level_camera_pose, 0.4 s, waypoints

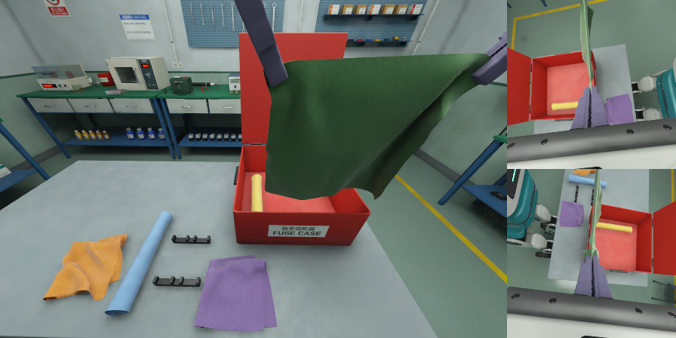R 312 28 263, -44 89 11, 5 -9 99, 2. L 30 30 264, 47 88 10, 4 9 -99, 2. Base. Head 0 36. Camera 1317, 0 59 81, 100 0 0
R578507316456589511505491599002 L508507316547588510504509401002 B500500500 E500500

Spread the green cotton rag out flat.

R578507316456589511505491599000 L508507316547588510504509400000 B398500499
